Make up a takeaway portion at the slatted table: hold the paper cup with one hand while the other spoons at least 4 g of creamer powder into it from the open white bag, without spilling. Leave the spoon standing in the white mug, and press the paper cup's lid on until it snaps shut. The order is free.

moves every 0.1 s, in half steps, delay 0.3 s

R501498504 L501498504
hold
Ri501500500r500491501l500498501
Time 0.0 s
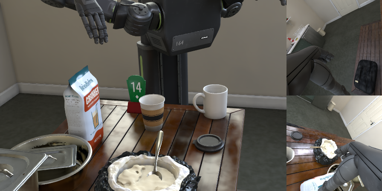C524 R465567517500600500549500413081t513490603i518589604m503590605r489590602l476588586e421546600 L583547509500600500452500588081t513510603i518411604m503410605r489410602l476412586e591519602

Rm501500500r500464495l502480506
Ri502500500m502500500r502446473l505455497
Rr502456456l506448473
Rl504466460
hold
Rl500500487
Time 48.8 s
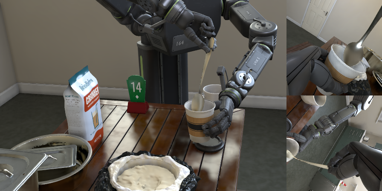C524 R539573489539556427574527561000t512532604i519540605m504542605r492536547l481535542e454527556 L533621482408529472471500596063t513498605i518422606m502423605r490425603l477425592e600593581

hold
hold
hold
hold
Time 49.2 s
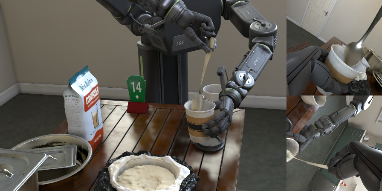C524 R539573489539556427574527561000t512532604i519540605m504542605r492536547l481535542e454527556 L533621482408529472471500596063t513498605i518422606m503423605r490425603l477425592e600593581

hold
hold
hold
hold
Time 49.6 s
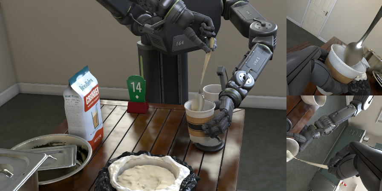C524 R539573489539556427574527561000t512532604i519540605m504542605r492536547l481535542e454527556 L533621482408529472471500596063t513498605i518422606m503423605r489425603l477425592e600593581

Rm500488492
hold
hold
hold
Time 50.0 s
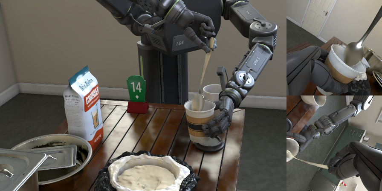C524 R539573489539556427574527561000t512532604i519540605m504542605r492536547l481535542e454527556 L533621482408529472471500596063t513498605i518422606m503423605r489425603l477425592e600593581

hold
hold
hold
hold
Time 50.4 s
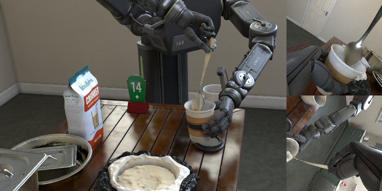C524 R539573489539556427574527561000t512532604i519540605m505542605r492536547l481535542e454527556 L533621482408529472471500596063t513498605i518422606m503423605r489425603l477425592e600593581

hold
Lr501501500
hold
hold
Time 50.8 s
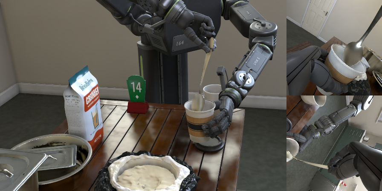C524 R539573489539556427574527561000t512532604i519540605m505542605r492536547l481535542e454527556 L533621482408529472471500596063t513498605i518422606m503423605r489425603l477425592e600593581

hold
hold
hold
hold
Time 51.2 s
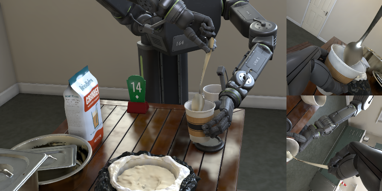C524 R539573489539556427574527561000t512532604i519540605m505542605r492536547l481535542e454527556 L533621482408529472471500596063t513498605i518422606m503423605r490425603l477425592e600593581

hold
R503488503
R507478504
R512458507
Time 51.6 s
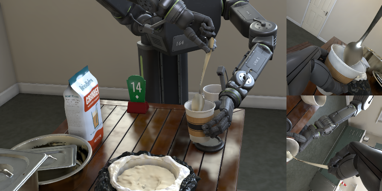C524 R539573489539556427574527561000t512532604i519540605m505542605r492536547l481535542e454527556 L533621482408529472471500596063t513498605i518422606m503423605r490425603l477425592e600593581

R517444510 L500498508500498500500
R522432513502498501500 L496496519
R526430516506498501500 L490492537500494500500
R531440519511494502500 L481488560500492500500
